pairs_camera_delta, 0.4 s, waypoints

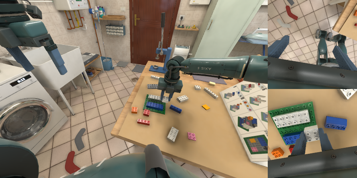R 179 52 557, 1 75 66, 97 16 -19, 30. L -274 -64 303, 0 75 66, 99 11 -12, 110. Base. Camera 489, 0 -75 -66

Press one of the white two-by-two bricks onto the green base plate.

R: position x=-71 y=-10 z=+23 rotation rx=+0.4 ry=+1.1 rz=+1.4 grip=-30 | base forward=+0 left=+0 turn_left=+0.0
